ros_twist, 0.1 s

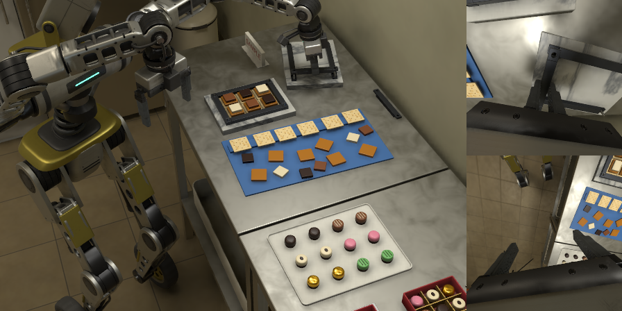R 403 22 315, 0 0 -100, 0 100 0, 110. L 340 627 56, 10 10 -99, -73 68 -1, 15. Base. Camera 1409 -709 1329, -53 49 -69, 71 71 -4

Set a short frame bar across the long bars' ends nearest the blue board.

right_twist: {linear: {x: 0.000, y: 0.000, z: 0.000}, angular: {x: 0.00, y: 0.00, z: 0.00}}
right_gripper: {position: 0.110}
left_twist: {linear: {x: -0.001, y: 0.001, z: -0.039}, angular: {x: 0.00, y: 0.00, z: 0.00}}
left_gripper: {position: 0.000}
cmd_vel: {linear: {x: 0.000, y: 0.000}, angular: {z: 0.00}}
